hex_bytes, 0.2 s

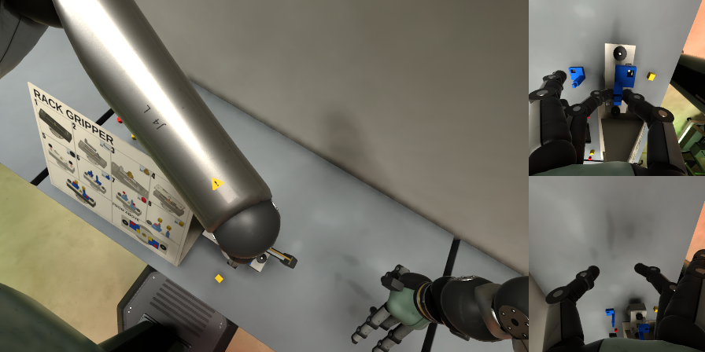R 319 576 -39, 0 100 -1, -52 -1 -85, 52, tips 0 -35 145, 23 103 129, 0 34 147, -23 103 129. L 26 587 67, 2 100 2, -53 3 -85, 8, tips 0 15 144, 23 -78 145, 0 -11 147, -23 -84 143. Base. Camera 1582, 11 93 36, 99 -11 0

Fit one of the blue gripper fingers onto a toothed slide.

80080080080080080096F8008008008008008008008008008008008007FA80585580880E809FFF800800800800800800800800800800800800800800800
